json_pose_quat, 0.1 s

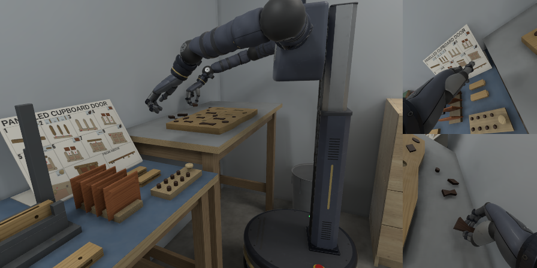R 628 -322 892, 5 4 -100, 77 64 7, 13, tips 15 32 124, 24 61 125, 7 60 125, -10 41 57, -22 41 52. L 467 385 972, 0 0 -100, -100 0 0, 0, tips 64 -96 80, 23 -81 105, 5 -84 111, -13 -78 106, -32 -69 91. Base. Camera 92 1173 1133, 30 -91 -27, -95 -30 -5
{"right": {"position": [0.628, -0.322, 0.892], "rotation": [0.014, 0.423, 0.906, 0.030], "gripper": 0.013, "thumb": [0.015, 0.032, 0.124], "index": [0.024, 0.061, 0.125], "middle": [0.007, 0.060, 0.125], "ring": [-0.010, 0.041, 0.057], "little": [-0.022, 0.041, 0.052]}, "left": {"position": [0.467, 0.385, 0.972], "rotation": [0.001, -0.707, 0.708, 0.001], "gripper": 0.000, "thumb": [0.064, -0.096, 0.080], "index": [0.023, -0.081, 0.105], "middle": [0.005, -0.084, 0.111], "ring": [-0.013, -0.078, 0.106], "little": [-0.032, -0.069, 0.091]}, "base": [0.000, 0.000, 0.000]}

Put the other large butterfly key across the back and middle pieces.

{"right": {"position": [0.584, -0.307, 0.904], "rotation": [0.011, 0.358, 0.933, 0.030], "gripper": 0.000, "thumb": [0.016, 0.045, 0.121], "index": [0.023, 0.054, 0.123], "middle": [0.006, 0.055, 0.123], "little": [-0.022, 0.042, 0.051]}, "left": {"position": [0.467, 0.385, 0.973], "thumb": [0.064, -0.097, 0.079], "middle": [0.004, -0.084, 0.111], "little": [-0.032, -0.069, 0.092]}}
